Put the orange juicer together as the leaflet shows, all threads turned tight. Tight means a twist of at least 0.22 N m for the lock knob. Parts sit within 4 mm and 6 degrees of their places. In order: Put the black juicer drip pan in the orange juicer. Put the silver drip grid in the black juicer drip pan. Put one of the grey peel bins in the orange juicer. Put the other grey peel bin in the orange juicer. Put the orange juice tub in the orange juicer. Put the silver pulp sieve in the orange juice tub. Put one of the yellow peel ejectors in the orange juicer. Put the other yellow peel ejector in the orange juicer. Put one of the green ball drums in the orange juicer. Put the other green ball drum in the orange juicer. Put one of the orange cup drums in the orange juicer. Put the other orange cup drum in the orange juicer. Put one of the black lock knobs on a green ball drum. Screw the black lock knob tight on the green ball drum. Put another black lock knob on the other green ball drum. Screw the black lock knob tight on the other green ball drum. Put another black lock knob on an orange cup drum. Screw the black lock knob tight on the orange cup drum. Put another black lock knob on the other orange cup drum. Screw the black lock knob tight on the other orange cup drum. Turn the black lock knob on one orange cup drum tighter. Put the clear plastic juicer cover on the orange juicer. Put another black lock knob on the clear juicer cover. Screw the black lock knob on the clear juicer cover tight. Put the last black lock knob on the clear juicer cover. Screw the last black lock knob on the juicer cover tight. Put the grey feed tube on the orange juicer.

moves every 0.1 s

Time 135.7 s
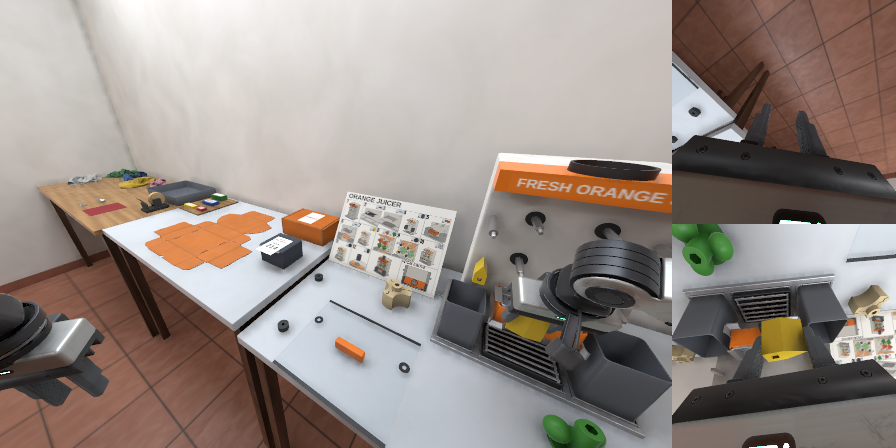C524 R591585326520587546409500541052e629536249 L409588297498599515403502475036e371540228

R500500499 B513499414
B513499414
B512499415
B512499417
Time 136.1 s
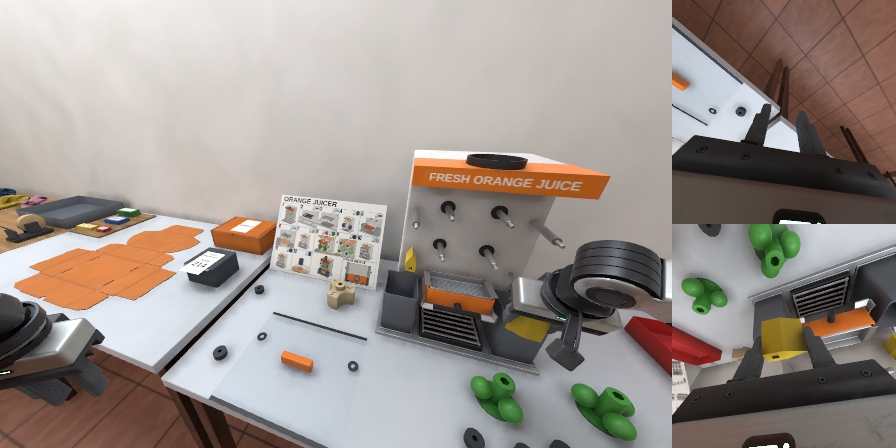C524 R591585326520587546409500541052e629536249 L409588297498599515403502475036e371540228

B512499419
B512499421
B511499423
B511500426
